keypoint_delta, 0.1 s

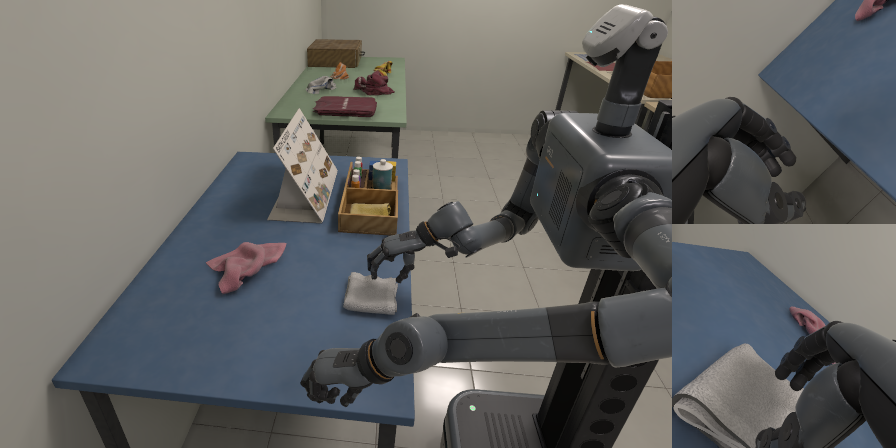R 129 717 918, -26 96 -1, -96 -26 2, 50, tips 17 13 124, 27 80 125, 6 80 124, -13 40 67. L -8 655 505, -10 99 4, 94 11 -31, 25, tips 17 -26 123, 25 -67 124, 6 -68 124, -13 -40 67. Base. Camera 789, 0 52 85, 100 1 0

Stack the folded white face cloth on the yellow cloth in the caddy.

R499509490506501501498500512t500500500i500500500r500500500 L500500500t500500500i500499500m500500500r500500500 B500500500
